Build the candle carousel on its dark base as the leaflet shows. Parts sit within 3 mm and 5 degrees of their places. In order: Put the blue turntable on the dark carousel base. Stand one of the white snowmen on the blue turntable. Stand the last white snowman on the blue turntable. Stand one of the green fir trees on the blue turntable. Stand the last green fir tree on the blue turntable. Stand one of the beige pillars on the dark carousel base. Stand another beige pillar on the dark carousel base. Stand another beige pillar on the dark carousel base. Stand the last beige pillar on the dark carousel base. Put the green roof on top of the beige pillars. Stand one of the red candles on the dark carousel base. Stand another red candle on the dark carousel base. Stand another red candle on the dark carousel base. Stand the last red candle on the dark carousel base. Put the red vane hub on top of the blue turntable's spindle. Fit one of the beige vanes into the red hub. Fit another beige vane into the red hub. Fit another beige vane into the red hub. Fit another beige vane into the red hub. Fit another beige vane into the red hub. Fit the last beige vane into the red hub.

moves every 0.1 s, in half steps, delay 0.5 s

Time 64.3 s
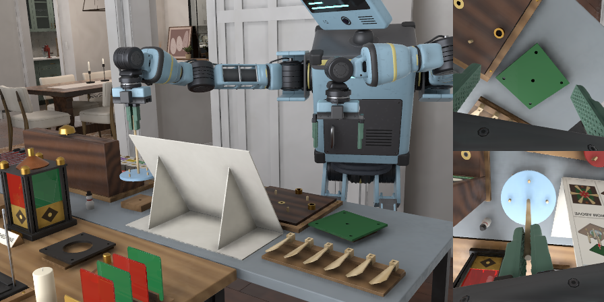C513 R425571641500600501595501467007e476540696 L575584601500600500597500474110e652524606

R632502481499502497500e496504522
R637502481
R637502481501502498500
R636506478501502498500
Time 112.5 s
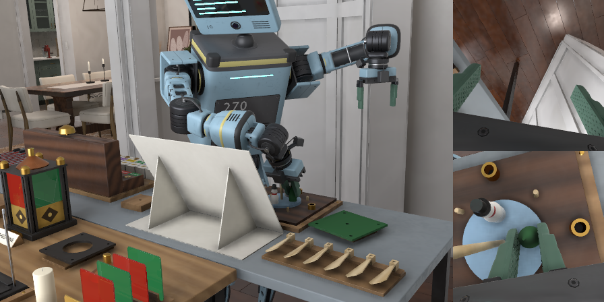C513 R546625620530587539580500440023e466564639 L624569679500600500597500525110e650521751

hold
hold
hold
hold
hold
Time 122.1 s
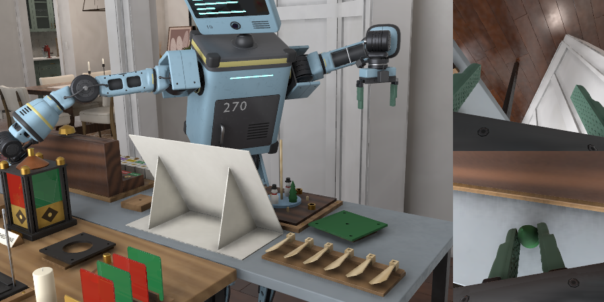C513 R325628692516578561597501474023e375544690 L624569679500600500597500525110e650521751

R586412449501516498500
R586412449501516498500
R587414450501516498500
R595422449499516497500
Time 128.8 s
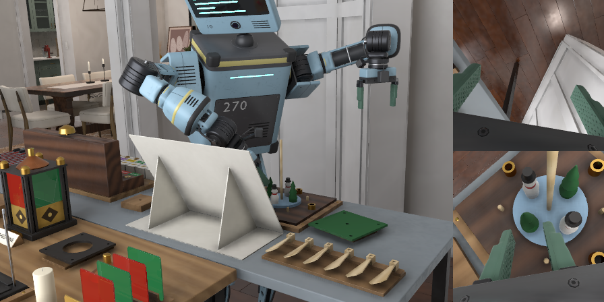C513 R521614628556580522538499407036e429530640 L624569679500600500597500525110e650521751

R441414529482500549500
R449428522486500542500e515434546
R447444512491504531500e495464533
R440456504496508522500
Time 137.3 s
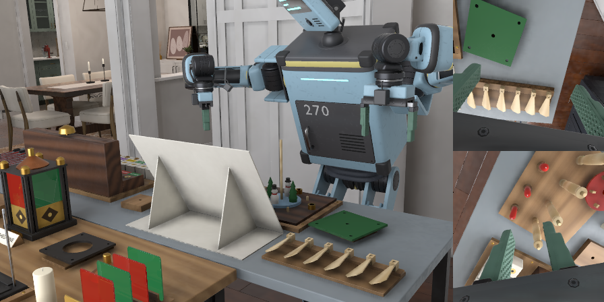C513 R479585687500600499513499401036e468547762 L597569560500600500572500430110e672521575

R510504480500478500500
R519508462500458500500
R527512446499438502500
R537516429501420503500
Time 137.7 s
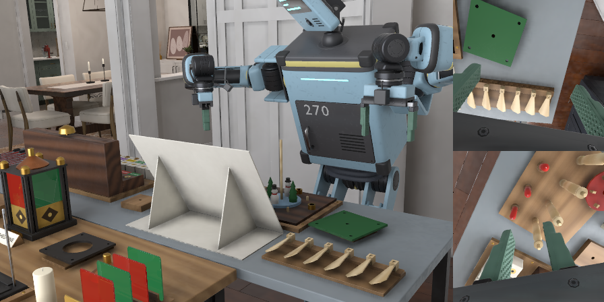C513 R479585687501600499513499401036e468547762 L597569560500600500572500430110e673521575

R543516418502408501500
R544516415500406500500e484512396
R543518418499410502500e492500404
R535522435499424502500
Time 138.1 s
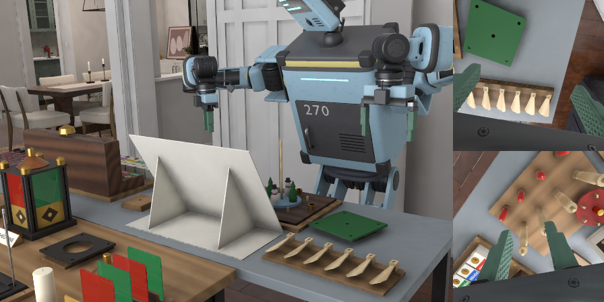C513 R482587681501600499536499407040e466549757 L597569560500600500572500430110e673521575

R526530453500444500500
R512534475500470500500
R504532491500488500500
R501520498
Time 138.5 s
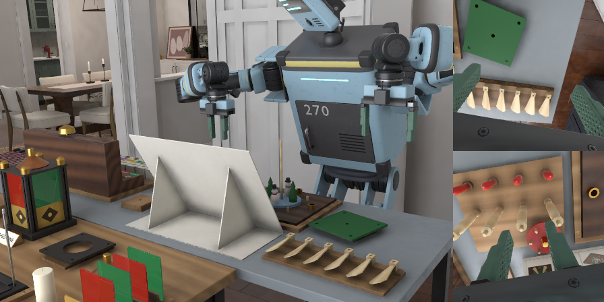C513 R491590664500600500586500449040e461555735 L597569560500600500572500430110e673521575

hold
hold
R500516500
R500536500498500499500
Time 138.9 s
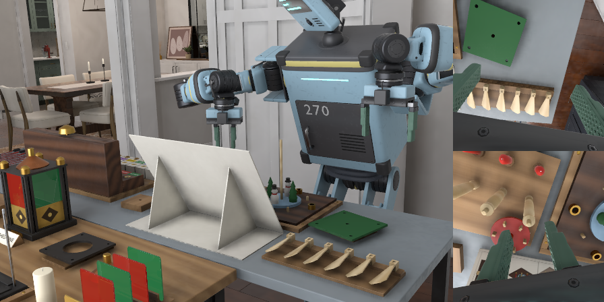C513 R496598655499600501599501483040e462559722 L597569560500600500572500430110e673521575

R499552502
R499558502
R500554500
R500542500
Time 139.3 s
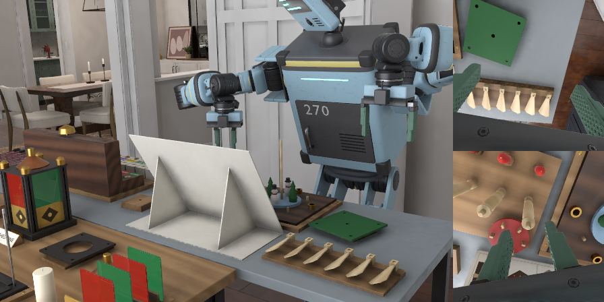C513 R496600655499600500599501483040e462560722 L597569560500600500572500430110e673521575

R500522500
R500508500
hold
hold
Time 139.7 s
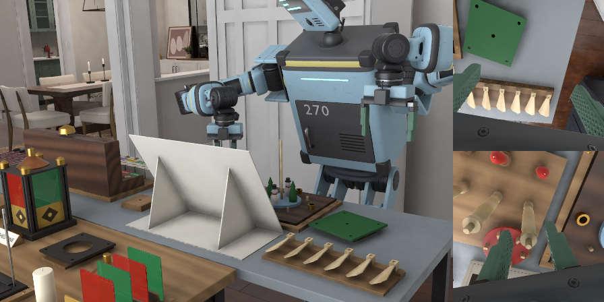C513 R496611655500600500599500483040e463565725 L597569560500600500572500430110e673521575

hold
R500498500500500500460
hold
R500500500
hold
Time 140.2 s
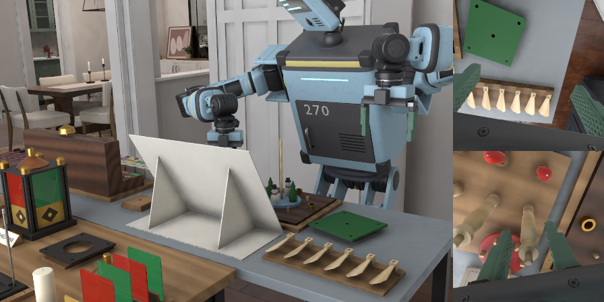C513 R496614655500600500599500483040e463566725 L597569560500600500572500430110e673521575

hold
hold
R500492500
R500476500
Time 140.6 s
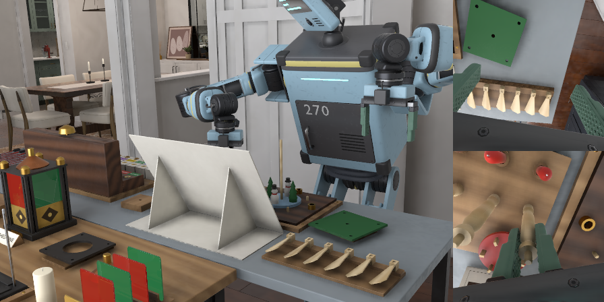C513 R496614655500600500599500483017e463566725 L597569560500600500572500430110e673521575

R500454500
R500436500e493468492
R506430492
R516438477
R532460449e502470429
R552484418500498500500e512476399
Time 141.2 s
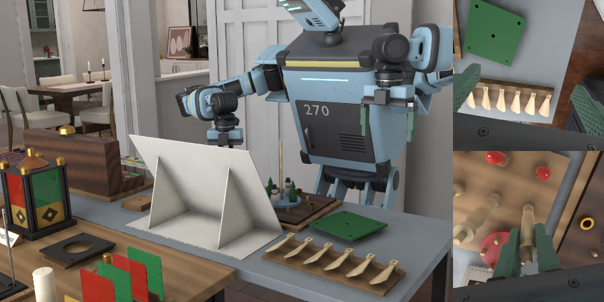C513 R496611655500600500599500483017e463564724 L597569560500600500572500430110e673521575

R566502399500496500500e527488382
R569512392500496500500e537484380
R561522405497496501500e542490398
R547532427e536508428
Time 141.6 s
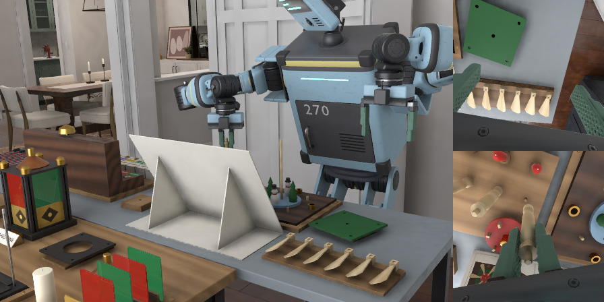C513 R497598653500600500599500483017e462559720 L597569560500600500572500430110e673521575

R529538454498498499500
R512540479
R503530495
hold
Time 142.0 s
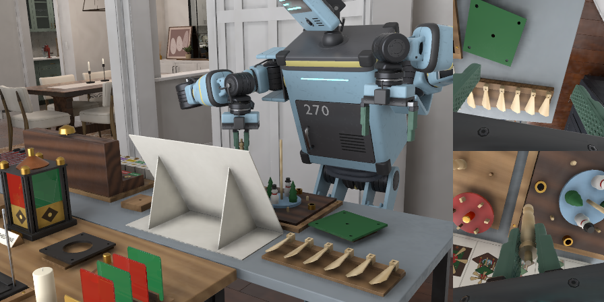C513 R510597633500600501599500485017e467555695 L597569560500600500572500430110e673521575

hold
hold
hold
hold
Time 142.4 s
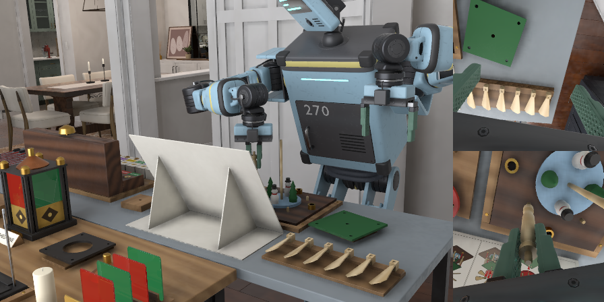C513 R517606622500600500599500487017e473558685 L597569560500600500572500430110e673521575

R500506500
R500510500
R500512500
R498512499
R500514500
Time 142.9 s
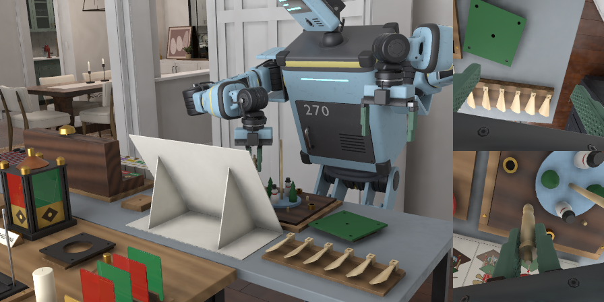C513 R517606622500600500599500487017e473559685 L597569560500600500572500430110e673521575

R500514500
R500514500
R500512500
hold
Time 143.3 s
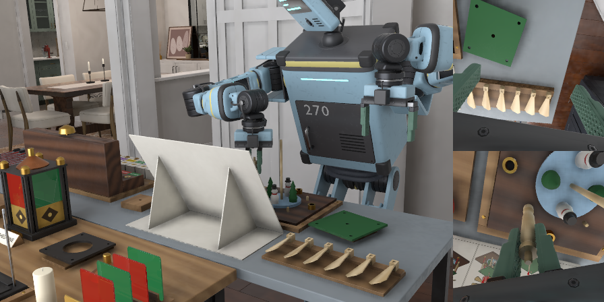C513 R517609622500600500599500487017e473560685 L597569560500600500572500430110e673521575

R500502500
hold
hold
R500502500500500500513
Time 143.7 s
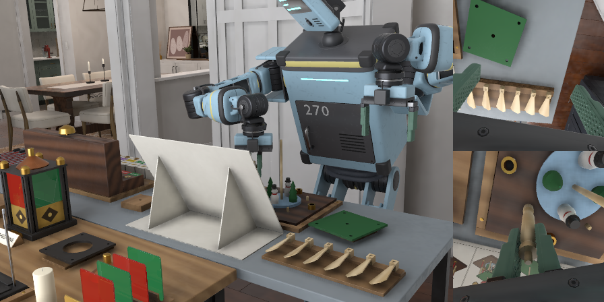C513 R517612622500600500599500487017e474561685 L597569560500600500572500430110e673521575

hold
hold
hold
hold
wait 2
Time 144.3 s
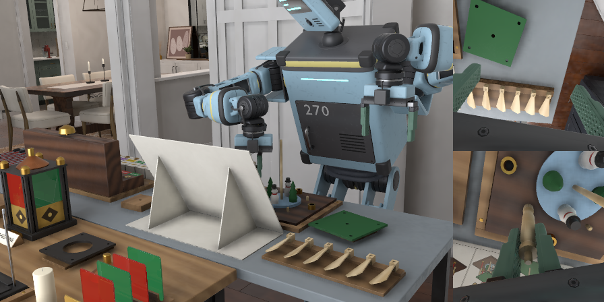C513 R517612622500600500599500487030e474562685 L597569560500600500572500430110e673521575

hold
hold
hold
hold
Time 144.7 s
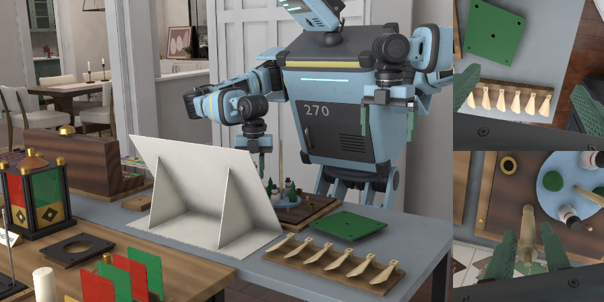C513 R517612622500600500599500487030e474562685 L597569560500600500572500430110e673521575

R500486500500500500510
R500468500
R500446500
R499432502
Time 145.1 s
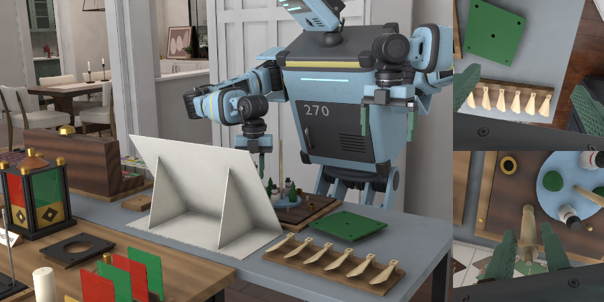C513 R517612622500600500599500487030e474561685 L597569560500600500572500430110e673521575

R494430508e493458501
R487438518
R468460542
R448484568500502500500
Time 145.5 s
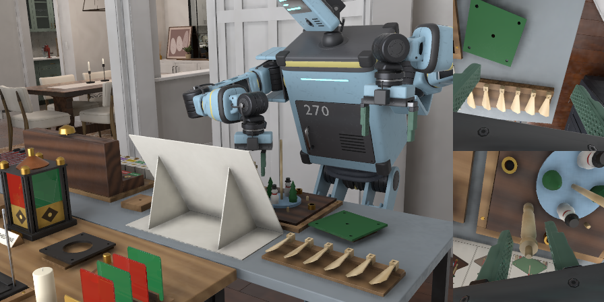C513 R517607622500600500599500487040e473558685 L597569560500600500572500430110e673521575

R431496589
R423498600500504500500
R421500606
R422504604502502501500e480490635
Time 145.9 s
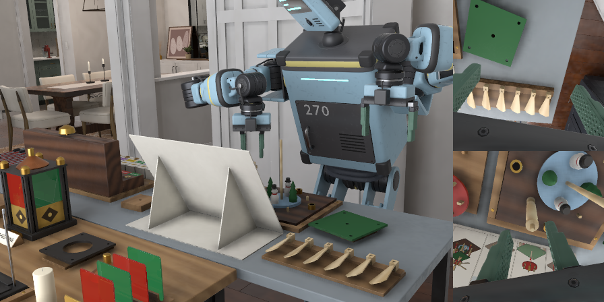C513 R516594623499600499599500487040e472552686 L597569560500600500572500430110e673521575

R429512594502502501500
R441520578
R463528548503502499500
R480528522
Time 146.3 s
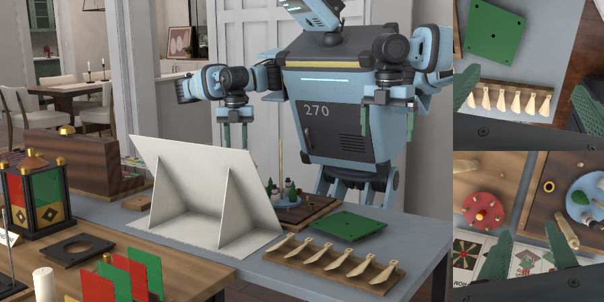C513 R500592644499600499599500485040e462552714 L597569560500600500572500430110e673521575

R493518505
hold
R500500500
hold
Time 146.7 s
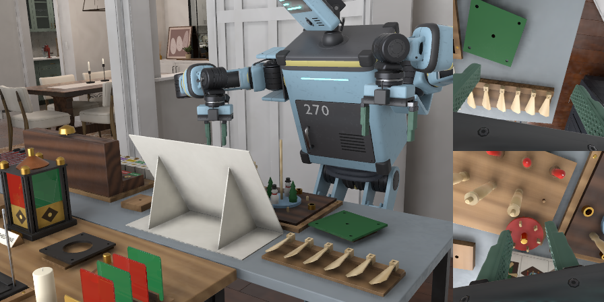C513 R487595662499600499599500484040e461551734 L597569560500600500572500430110e673521575

hold
R500518500
R500536500
R499552502
R500560500
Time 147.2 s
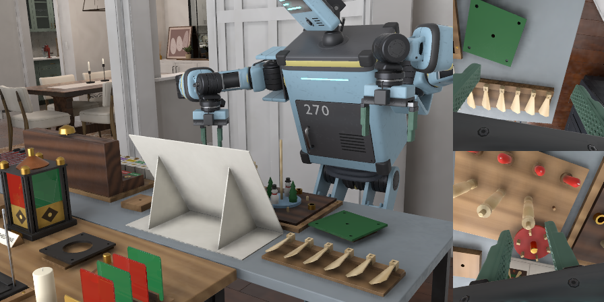C513 R484598665500600500599500483040e461552738 L597569560500600500572500430110e673521575

R500554500
R500542500
R500524500
hold
